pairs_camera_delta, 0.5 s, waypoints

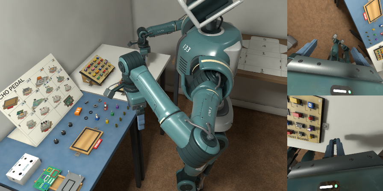R 3 -216 1654, 5 77 63, -8 -63 77, 10. L -28 65 871, 4 76 64, -32 -60 73, 110. Base. Camera 1817, -4 -76 -65

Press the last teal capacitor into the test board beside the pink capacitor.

R: position x=-66 y=+57 z=-66 rotation rx=+1.7 ry=+26.5 rz=+21.9 grip=-10 | L: position x=+0 y=+0 z=+0 | base forward=+0 left=+0 turn_left=+0.0
